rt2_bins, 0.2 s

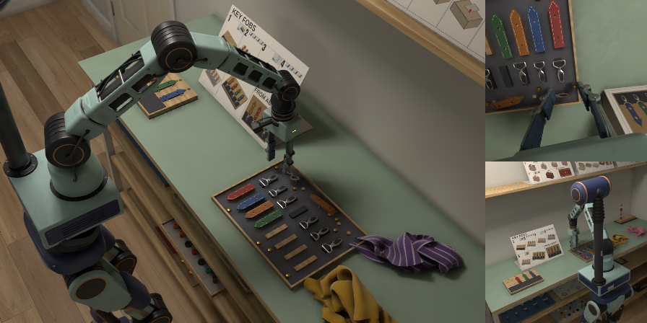R 580 -145 918, -1 0 -100, -15 99 1, 54. Base. Camera -196 -1124 2211, 38 58 -72, 83 -55 0

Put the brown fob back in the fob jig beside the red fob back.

0 135 90 127 127 127 131 156 128 128 128
